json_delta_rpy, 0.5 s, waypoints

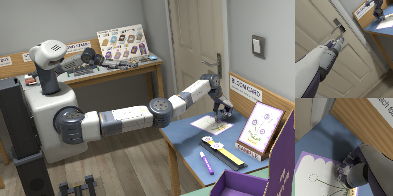R 767 -188 20, -26 3 -97, 96 -10 -26, 6, tips 15 31 124, 16 62 126, 6 44 74, -10 40 66, -22 39 60. L 477 302 194, 31 -14 -94, -85 40 -34, 29, tips 55 -104 74, 27 -143 97, 4 -153 102, -17 -145 97, -40 -123 85. Base. Camera -103 -1329 757, 37 85 -38, 88 -45 -13

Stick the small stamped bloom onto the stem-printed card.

{"right": {"position": {"x": -11.6, "y": -0.8, "z": -2.0}, "rotation": {"roll": 0.0, "pitch": -0.2, "yaw": 0.2}, "thumb": {"thumb_x": -0.1, "thumb_y": 0.3, "thumb_z": -0.1}, "index": {"index_x": -0.3, "index_y": 1.1, "index_z": -0.8}, "middle": {"middle_x": -0.1, "middle_y": 0.1, "middle_z": -0.6}, "ring": {"ring_x": -0.1, "ring_y": 0.4, "ring_z": -0.7}, "little": {"little_x": 0.2, "little_y": 0.0, "little_z": 0.1}}, "left": {"position": {"x": 0.4, "y": -0.8, "z": -0.9}, "rotation": {"roll": -0.5, "pitch": -0.2, "yaw": -0.2}, "thumb": {"thumb_x": 0.0, "thumb_y": -0.4, "thumb_z": 0.2}, "index": {"index_x": -0.1, "index_y": 0.2, "index_z": 0.6}, "middle": {"middle_x": 0.0, "middle_y": -0.1, "middle_z": -0.1}, "ring": {"ring_x": -0.6, "ring_y": 0.2, "ring_z": 0.3}, "little": {"little_x": -0.1, "little_y": 0.0, "little_z": 0.0}}, "base": {"forward": -0.1, "left": -0.4, "turn_left": 0.0}}
